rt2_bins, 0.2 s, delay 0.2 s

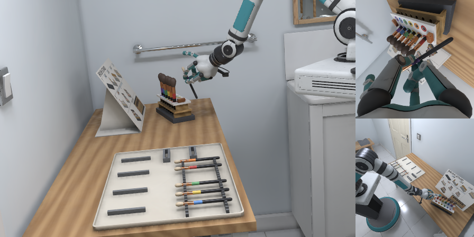R 760 72 188, 86 14 -50, -11 99 7, 11, tips 0 -11 148, -20 7 93, 9 12 148, -8 12 148, -109 -35 131. Base. Camera -679 1520 571, 70 -66 -26, -70 -71 -10

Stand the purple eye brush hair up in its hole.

0 164 109 132 127 100 125 255 128 128 128 128 128 128 128 128 128 128 128 128 128 128 128 128 128 128
